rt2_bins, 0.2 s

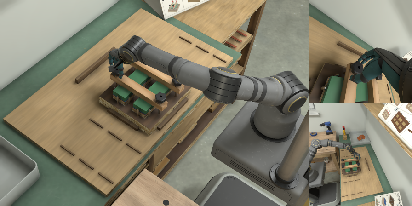R 595 155 143, -1 1 -100, 90 -43 -1, 48, tips 13 9 104, 18 69 106, 3 70 106. Base. Camera -111 1003 1326, 34 -53 -78, -80 -60 6

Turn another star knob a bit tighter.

0 128 128 127 129 128 203 102 128 128 128 128 128 128 128 128 128 128 128 128
